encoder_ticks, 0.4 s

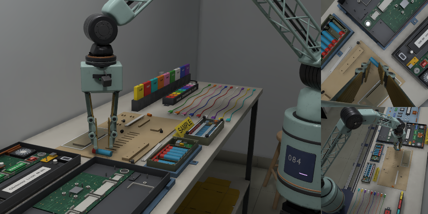R joints 18 43 88 0 49 -80, 849 -260 874, 0 0 -100, 89 -46 0, 32. Torso joints 15. Base. Camera 1403 696 1299, -61 -74 -28, -78 63 2
2249,2537,3052,2048,2603,1136,32,15,0,0,2048

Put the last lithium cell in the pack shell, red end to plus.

2246,2539,3045,2047,2609,756,25,15,0,0,2048
